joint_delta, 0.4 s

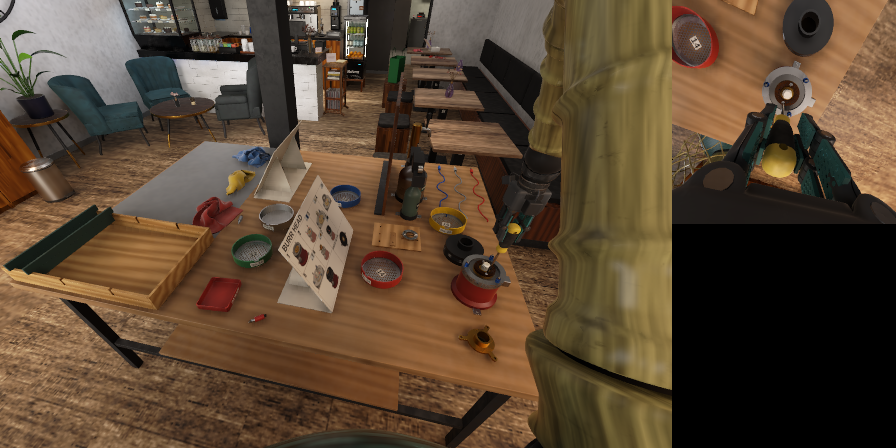R joints 142 12 -43 108 28 -39 137, 563 -645 301, 0 0 -100, -36 -93 0, 31. Torso joints 760. Base. Head -16 40. Camera 132 -24 818, 74 -21 -64, -27 -96 0

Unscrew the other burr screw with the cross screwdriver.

R499503501502501505497469 B500500500 E500500
